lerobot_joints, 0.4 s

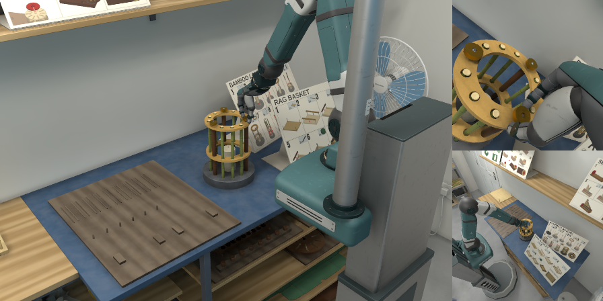R joints 11 15 131 -3 0, 522 -70 1098, 0 0 -100, 98 -19 0, 16, tips 18 26 125, 15 68 126, 7 45 69. Torso joints 778. Base. Camera -541 906 1764, 67 -56 -48, -65 -76 -2
{"j1.pos": 10.5, "j2.pos": 15.1, "j3.pos": 131.0, "j4.pos": -3.1, "j5.pos": 0.2, "grip.pos": 16, "thumb_x.pos": 17.9, "thumb_y.pos": 25.9, "thumb_z.pos": 124.6, "index_x.pos": 14.9, "index_y.pos": 68.4, "index_z.pos": 125.8, "middle_x.pos": 6.9, "middle_y.pos": 45.1, "middle_z.pos": 69.3, "t1.pos": 777.8, "forward.pos": 0.0, "left.pos": 0.0, "turn_left.pos": 0.0}

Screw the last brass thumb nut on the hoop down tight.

{"j1.pos": 10.6, "j2.pos": 15.1, "j3.pos": 130.9, "j4.pos": -3.0, "j5.pos": 0.2, "grip.pos": 6, "thumb_x.pos": -0.1, "thumb_y.pos": 33.9, "thumb_z.pos": 124.3, "index_x.pos": 30.9, "index_y.pos": 60.6, "index_z.pos": 125.5, "middle_x.pos": 6.9, "middle_y.pos": 45.0, "middle_z.pos": 68.9, "t1.pos": 777.8, "forward.pos": 0.0, "left.pos": 0.0, "turn_left.pos": 0.0}
